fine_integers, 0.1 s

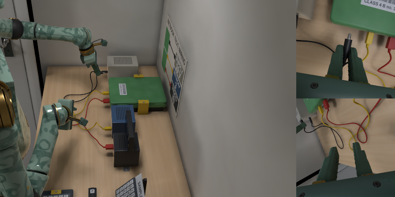R 328 24 163, 49 59 -64, -33 -55 -76, 26. L 545 296 129, 32 -13 -94, -37 -93 1, 11. Base. Camera 51 -929 1064, 42 65 -64, 87 -49 8
32753,2370,16333,-22013,6683,-4100,2561,54532,29644,12892,29720,-5629,5271,1051,0,0,0

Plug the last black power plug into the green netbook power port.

32751,2363,16323,-22015,6684,-4100,2561,54508,29541,10341,29695,-5626,5386,48,-8,-2,4
